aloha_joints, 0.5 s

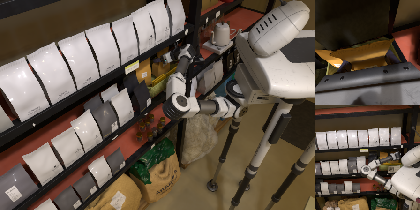R joints -28 109 66 134 -66 -69 -71, 580 -360 1204, 56 -63 -53, -75 -66 -1, 77. Torso joints 674. Camera 673 813 1954, -5 -72 -69, -100 6 0
[-0.482, 1.899, 1.152, 2.330, -1.156, -1.201, -1.237, 0.70, 0.674]

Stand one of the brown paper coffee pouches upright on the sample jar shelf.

[-0.642, 1.824, 0.975, 2.434, -1.103, -1.123, -1.187, 0.69, 0.676]
